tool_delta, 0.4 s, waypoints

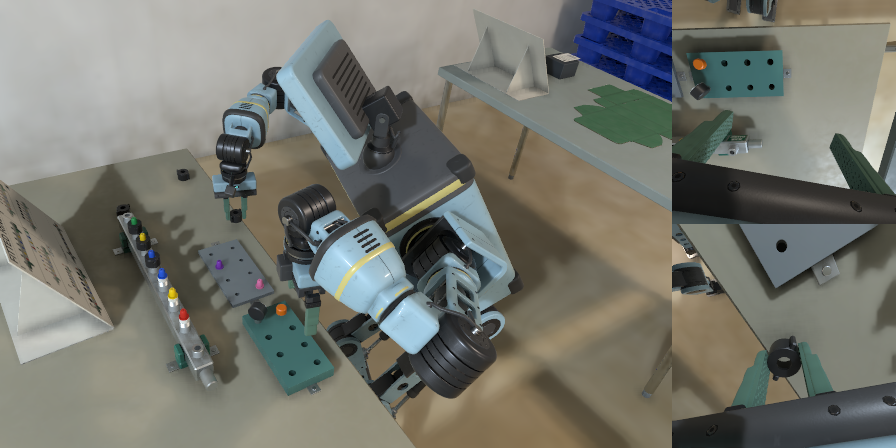R -203 950 1273, 1 100 0, -97 1 -25, 33. L -3 737 729, 0 100 0, 29 -1 -96, 110. Base. Camera 994, 5 60 80, 100 -8 0

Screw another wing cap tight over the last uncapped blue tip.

R610581429500500453493 L500500500
